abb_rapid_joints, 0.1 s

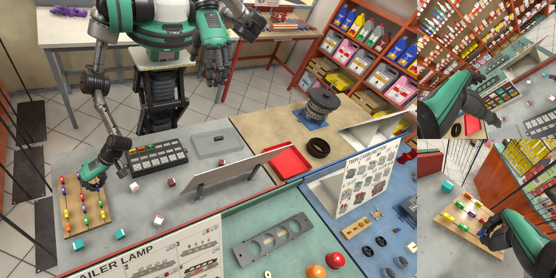R joints 14 23 -9 83 -13 -96 91, 449 -416 71, -1 0 -100, 1 -100 0, 4, tips 15 36 124, 23 56 125, 7 55 125, -10 40 62, -21 40 56. L joints 97 0 -59 76 52 -108 61, 491 -85 554, 0 0 -100, -100 0 0, 96, tips 15 12 123, 21 -106 124, 4 -106 125, -13 -107 122, -28 -104 102. Torso joints 441. Base. Camera 940 -365 871, -52 43 -74, 45 87 19
T_ROB_R: MoveAbsJ [14.2,22.7,-8.7,82.7,-13.1,-96.2,90.9], vmax, fine, tool0;
T_ROB_R: g_MoveTo 4.1;
T_ROB_R: Set_thumb [15.4,36.4,124.3];
T_ROB_R: Set_index [23.2,55.9,125.3];
T_ROB_R: Set_middle [6.7,55.0,125.4];
T_ROB_R: Set_ring [-10.0,40.3,61.7];
T_ROB_R: Set_little [-21.0,40.0,56.1];
T_ROB_L: MoveAbsJ [97.0,0.3,-58.9,76.4,51.5,-108.3,61.2], vmax, fine, tool0;
T_ROB_L: g_MoveTo 96.0;
T_ROB_L: Set_thumb [15.1,12.0,123.1];
T_ROB_L: Set_index [21.1,-105.7,124.2];
T_ROB_L: Set_middle [4.0,-106.2,125.3];
T_ROB_L: Set_ring [-12.5,-106.9,121.6];
T_ROB_L: Set_little [-28.1,-104.4,102.2];
Set_torso [441.2];
Set_base [0.0,0.0,0.0];

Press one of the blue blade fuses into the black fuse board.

T_ROB_R: MoveAbsJ [7.9,26.0,-10.9,97.9,-10.4,-99.2,84.8], vmax, fine, tool0;
T_ROB_R: g_MoveTo 0.0;
T_ROB_R: Set_thumb [17.0,52.7,118.6];
T_ROB_R: Set_index [21.7,48.3,122.5];
T_ROB_R: Set_middle [6.0,47.3,121.5];
T_ROB_R: Set_ring [-10.0,40.3,60.0];
T_ROB_R: Set_little [-21.0,39.9,54.8];
T_ROB_L: MoveAbsJ [97.1,0.3,-58.9,76.5,51.5,-108.4,61.2], vmax, fine, tool0;
